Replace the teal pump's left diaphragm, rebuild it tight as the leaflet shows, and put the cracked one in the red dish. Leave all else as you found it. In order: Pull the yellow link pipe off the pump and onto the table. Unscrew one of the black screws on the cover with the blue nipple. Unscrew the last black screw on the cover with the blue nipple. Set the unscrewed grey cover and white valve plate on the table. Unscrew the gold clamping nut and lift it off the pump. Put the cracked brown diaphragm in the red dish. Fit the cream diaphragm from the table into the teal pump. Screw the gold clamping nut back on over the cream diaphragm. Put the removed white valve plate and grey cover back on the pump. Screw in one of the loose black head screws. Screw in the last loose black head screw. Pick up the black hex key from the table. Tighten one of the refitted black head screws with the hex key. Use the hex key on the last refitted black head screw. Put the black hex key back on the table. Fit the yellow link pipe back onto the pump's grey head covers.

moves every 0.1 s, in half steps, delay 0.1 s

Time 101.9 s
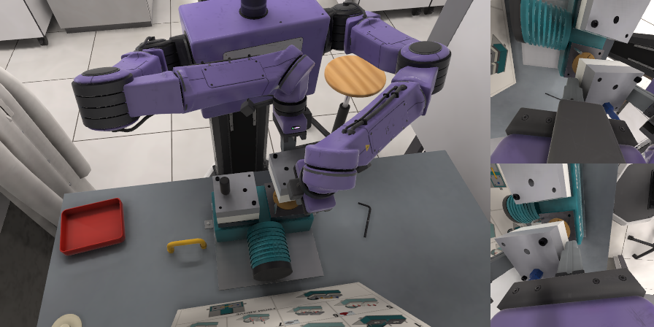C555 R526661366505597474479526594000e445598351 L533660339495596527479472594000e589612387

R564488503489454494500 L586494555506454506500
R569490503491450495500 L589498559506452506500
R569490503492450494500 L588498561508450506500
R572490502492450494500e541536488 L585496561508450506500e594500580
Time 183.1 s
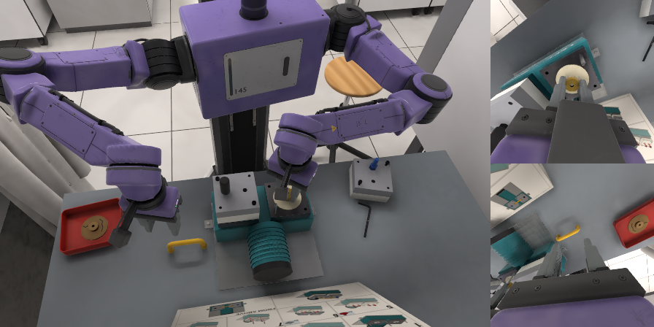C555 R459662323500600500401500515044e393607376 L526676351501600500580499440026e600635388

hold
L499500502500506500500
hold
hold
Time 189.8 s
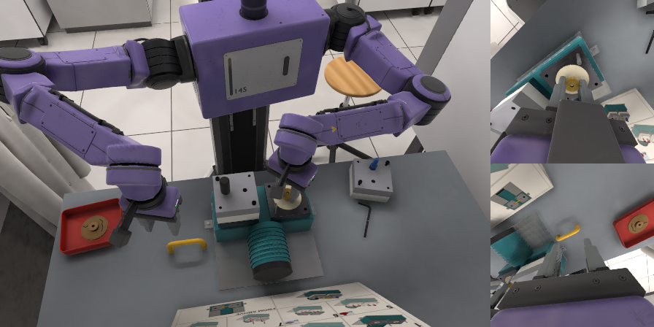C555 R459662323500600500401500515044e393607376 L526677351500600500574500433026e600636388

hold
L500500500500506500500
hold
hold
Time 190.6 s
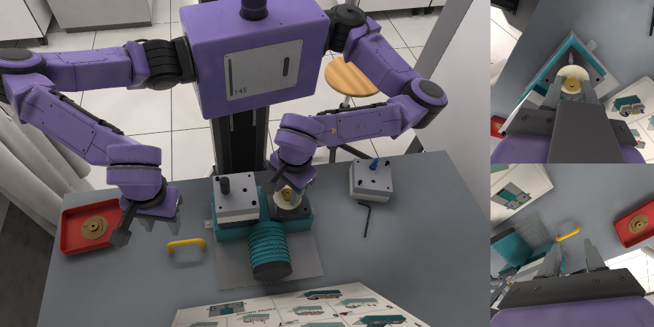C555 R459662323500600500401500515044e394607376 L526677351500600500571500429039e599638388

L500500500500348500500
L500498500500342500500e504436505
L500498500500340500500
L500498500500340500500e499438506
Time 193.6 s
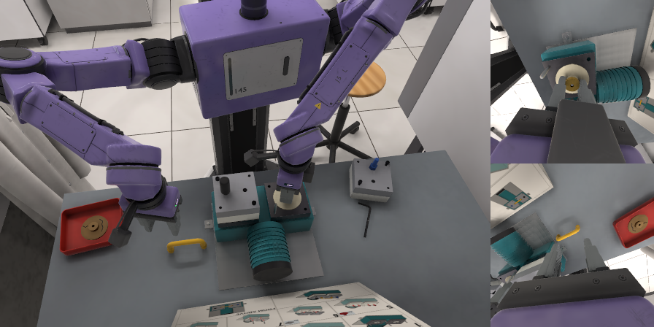C555 R459662323500600500401500515044e393607376 L526677351500600500477500403026e574578404

L502500501500640500500
L502500501502654501500e570556467
L502500501502658501500
L501500498502658501500e560564469
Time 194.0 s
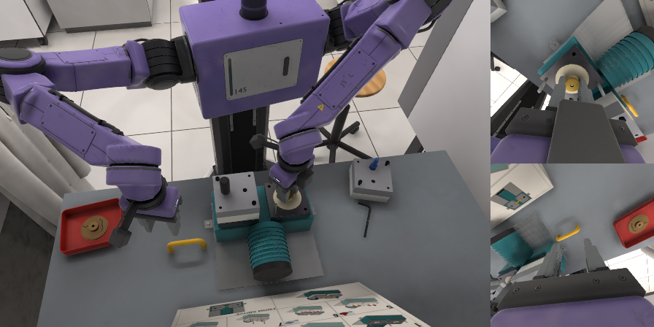C555 R459662323500600500401500515044e393607376 L526677351500600500423500436026e582584401

L501500498500658500500
L500500500500658500500e548568474
L500500500499660502500
L500500500500660500500e539568478
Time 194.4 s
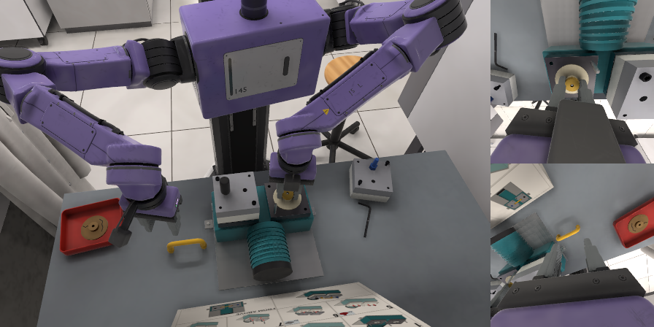C555 R459662323500600500401500515044e393607376 L526677351500600500402500520026e591594396

L500500500500660500500
L500500500500658500500e531572480
L500500500502658501500
L500500500502658501500e522570484
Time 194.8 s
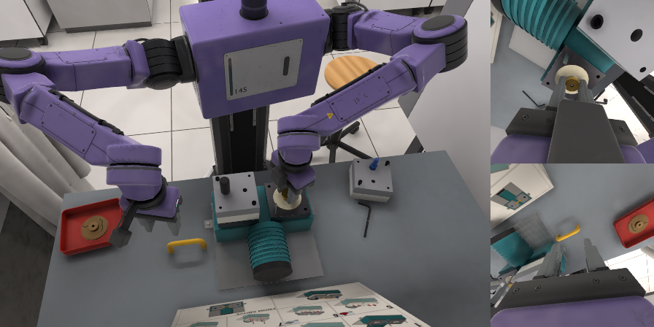C555 R459662323500600500401500515044e393607376 L526677351500600500455500589026e597605393

L500500500502658501500
L499500502502660501500e513566489
L499500502502660501500
L499500502502660501500e507570490
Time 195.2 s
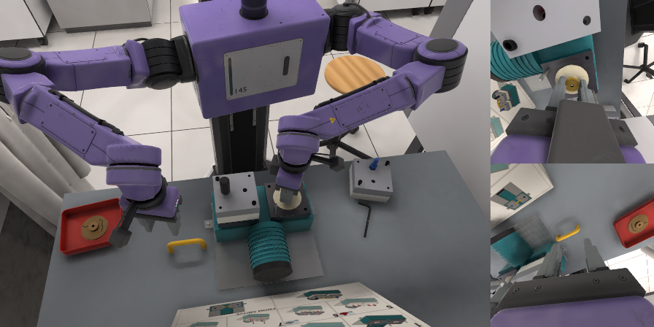C555 R459662323500600500401500515044e393607376 L526677351500600500541500591026e600615390

L499498502500658500500
L499498502499658502500e504572493
L499498502499658502500
L499498502502660501500e497566496
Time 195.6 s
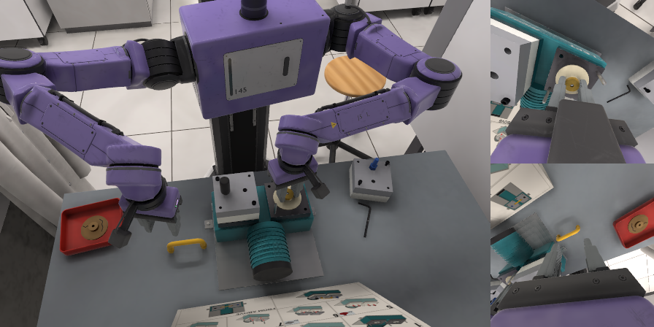C555 R459662323500600500401500515044e393607376 L526677351500600500597500525026e601626389

L499498502502660501500
L501498503500652500500e492562498
L501498503499610502500
L501498503499562502513
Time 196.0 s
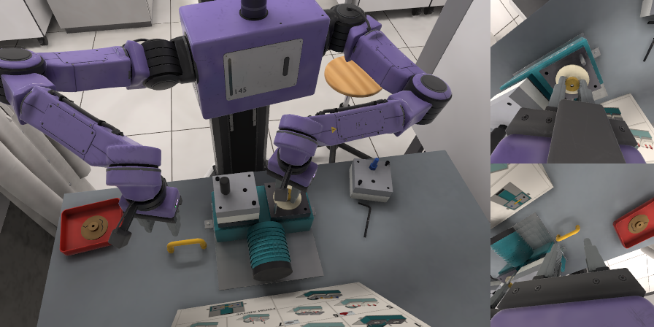C555 R459662323500600500401500515044e393607376 L526677351500600500580500440026e600636388

hold
hold
L500502500
hold
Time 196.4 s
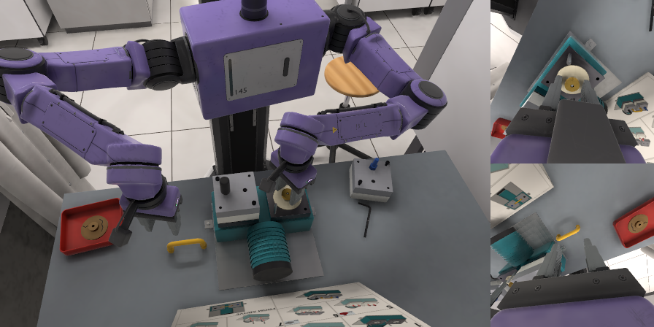C555 R459662323500600500401500515044e394608376 L526677352500600500561500421039e599639388

hold
hold
L500500500500450500500e500484500
L500500500500400500500
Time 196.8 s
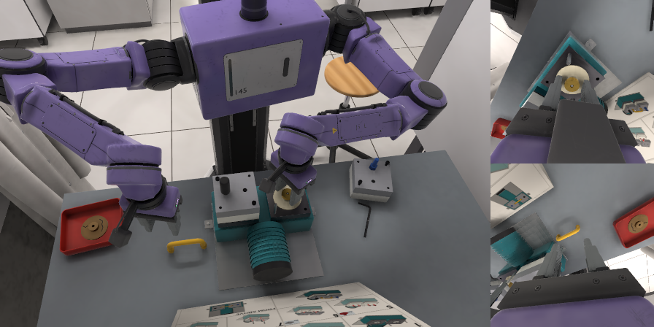C555 R459662323500600500401500515044e394608376 L526677351500600500562500421039e599639388

L500500500500360500500e511444501
L500500500500346500500
L500498500500342500500e507440504
L500496500500340500500
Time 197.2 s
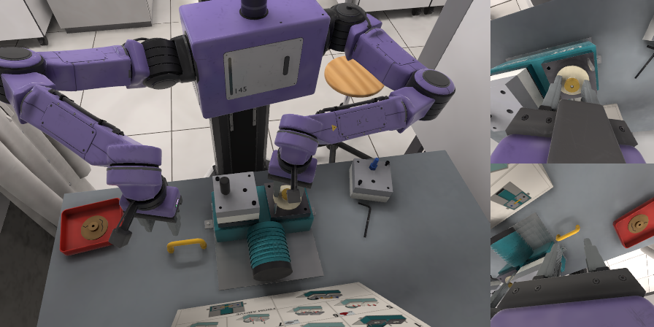C555 R459662323500600500401500515044e393607376 L526677351500600500599500484039e600632389

L500498500500340500500e499436506
L502500501500342500500
L500500500500342500500e494436511
L500498500500342500500e493440510
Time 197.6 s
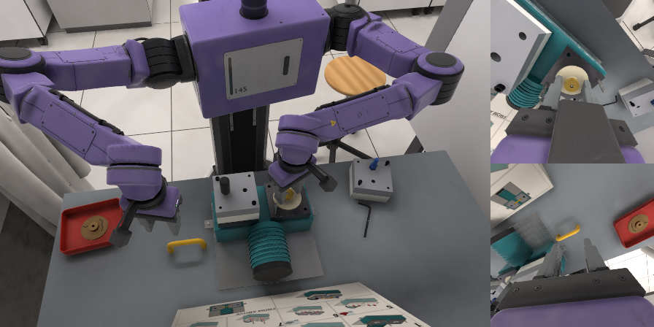C555 R459662323500600500401500515044e393607376 L526677351500600500574500567039e600621389

L500498500502340501500
L500498500502340501500e486436513
L500500500500340500500
L500500500500342500500e480436516
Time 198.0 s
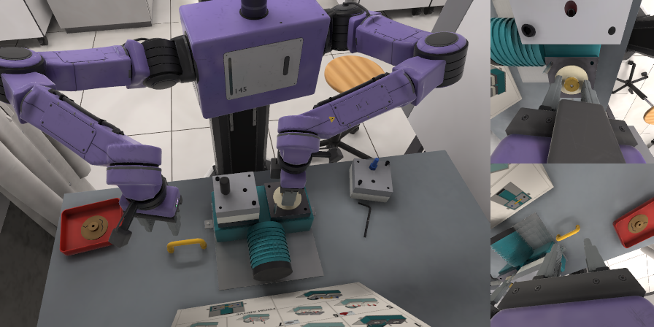C555 R459662323500600500401500515044e394607376 L526677351500600500494500600039e599611391

L501500498500342500500
L502498501500342500500e473440517
L503498499500340500500
L502498501500340500500e464438521
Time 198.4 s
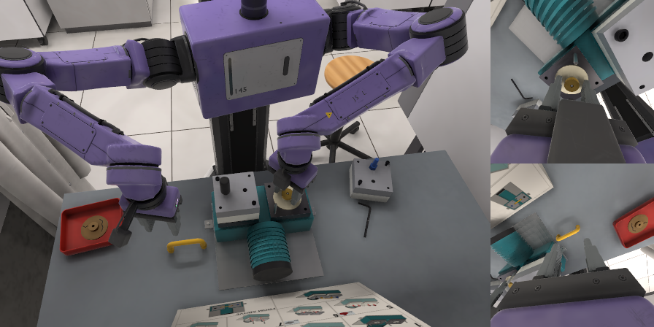C555 R459662323500600500401500515044e393607376 L526677351500600500418500558039e595600394

L500500500500340500500
L500500500500342500500e453440525
L500498500500342500500
L501498498500342500500e444446529
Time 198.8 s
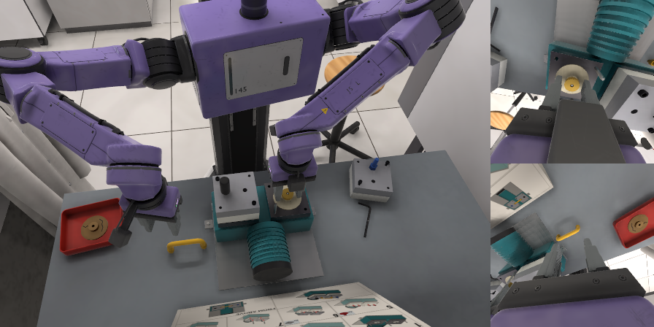C555 R459662323500600500401500515044e394607376 L526677351500600500404500472039e588590398

L500498500500342500500
L501500498500350500500e440454531
L501498498500390500500
L501498498500438500460
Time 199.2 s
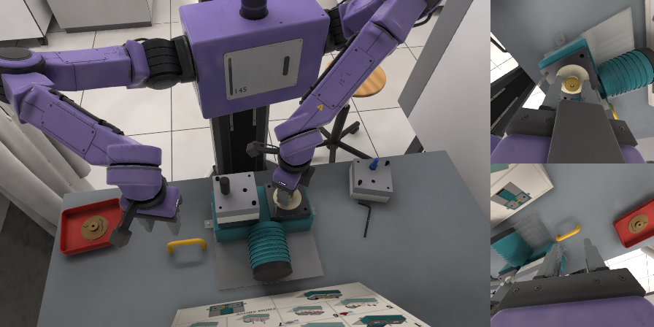C555 R459662323500600500401500515044e394607376 L526677351500600500460500409039e578581403

hold
hold
hold
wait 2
L502500501500550500500
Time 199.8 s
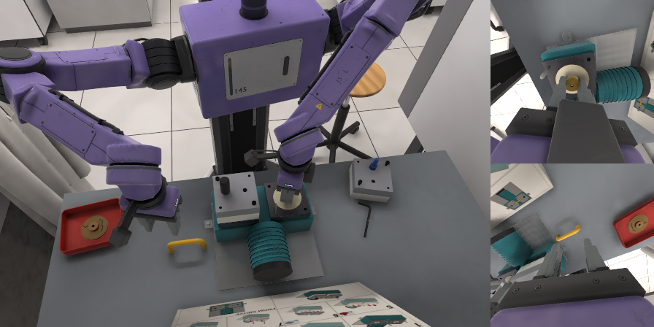C555 R459662323500600500401500515044e393607376 L526677351500600501476500403025e574579404

L502500501500600500500e548530478
L502500501499640502500
L500500500499654502500e569556469
L500500500499658502500
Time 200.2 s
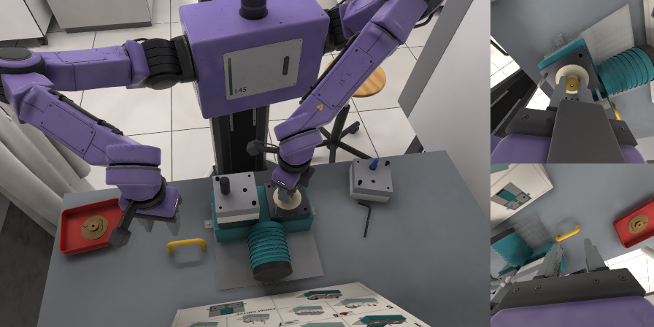C555 R459662323500600500401500515044e393607376 L526677351500600500439500421025e580582402

L500500500499658502500e559564470
L500500500499658502500
L500500500499658502500e551568473
L500500500500658500500
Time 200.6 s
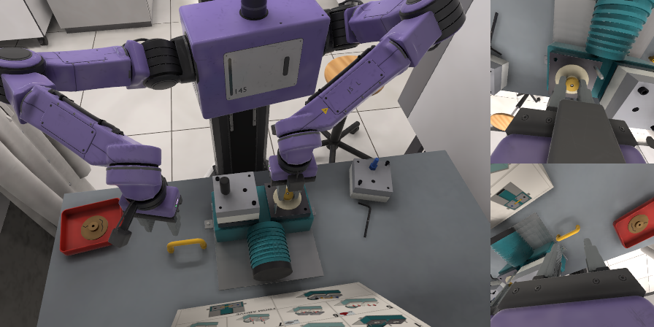C555 R459662323500600500401500515044e393607376 L526677351500600500400500498025e589591397

L500500500502658501500e539570478
L500500500502658501500
L500500500502654501500e530570482
L500500500499630502500
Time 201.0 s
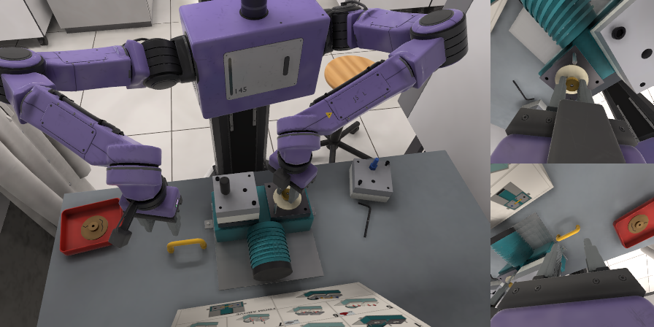C555 R459662323500600500401500515044e393607376 L526677351500600500436500577025e596602393

L500500500499600502500
L500500500500578500500e511536492
L500500500500568500500
L500500500500564500500
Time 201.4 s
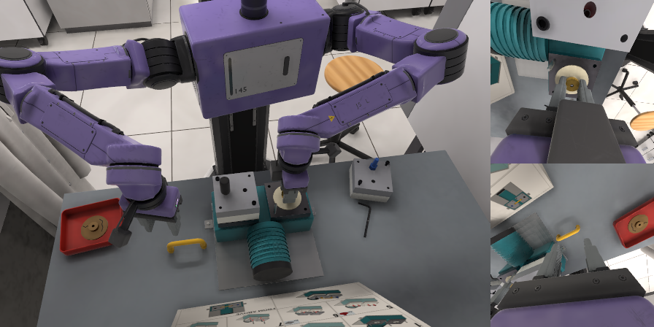C555 R459662323500600500401500515044e393607376 L526677351500600500495500600025e599610391

L500500500500564500500
L500500500500564500500e506526497
L500500500500564500500
L500500500500562500500
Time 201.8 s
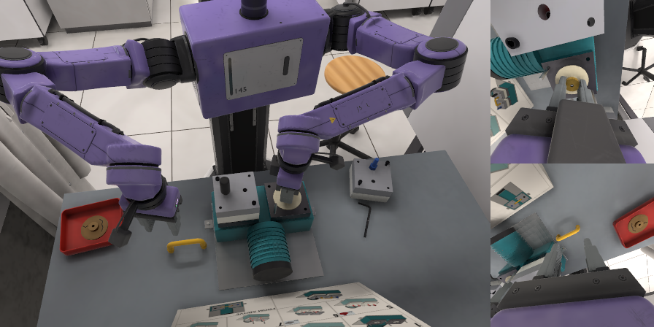C555 R459662323500600500401500515044e393607376 L526677351500600500531500595025e600614391

L500500500500562500500e505528496
L500500500500562500500
L500500500500564500500
L500500500500564500500e502526496
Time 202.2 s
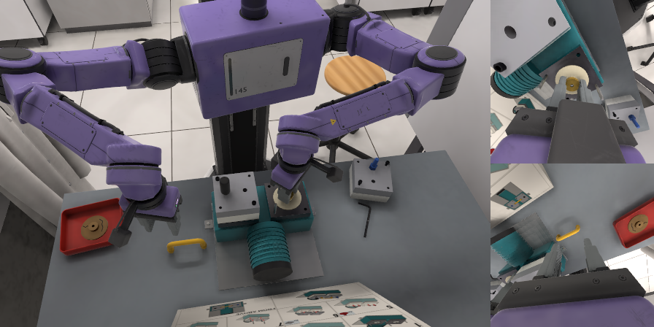C555 R459662323500600500401500515044e393607376 L526677351500600500562500578025e600618390

L500500500500564500500
L500500500500564500500e502528496
L500500500500564500500
L500500500500564500500e504532497
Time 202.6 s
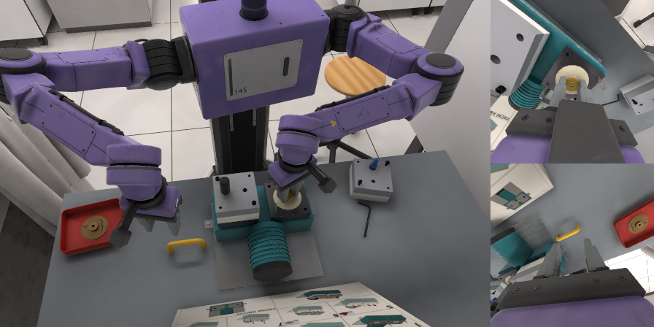C555 R459662323500600500401500515044e394607376 L526677351500600500586500551025e601622389

L500500500500562500500
L500500500500550500500
L500500500500538500500
L500500500500498500500
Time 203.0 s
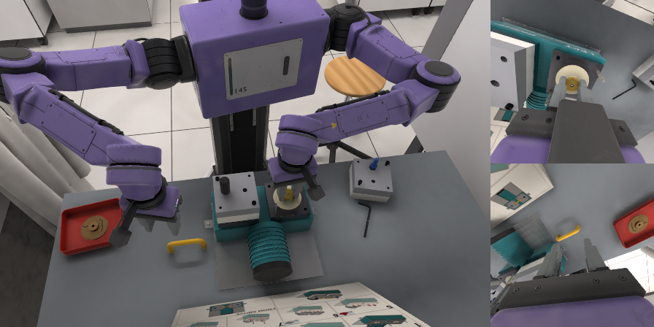C555 R459662323500600500401500515044e393607376 L526677351500600500598500521025e601627389

hold
hold
hold
hold
